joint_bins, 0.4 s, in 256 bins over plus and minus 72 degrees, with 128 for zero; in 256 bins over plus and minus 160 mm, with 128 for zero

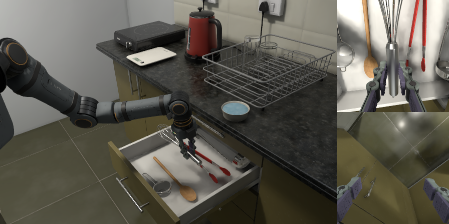R joints 51 0 56 0 -107 0, 641 -216 252, 0 0 -100, 0 100 0, 106. L joints 21 26 78 19 -94 -51, 538 412 136, 10 10 -99, 70 70 14, 19. Torso joints 617. Camera 666 -417 837, -19 83 -53, 98 19 -7

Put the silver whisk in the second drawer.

128 128 128 128 128 128 255 129 127 126 127 129 128 0 128
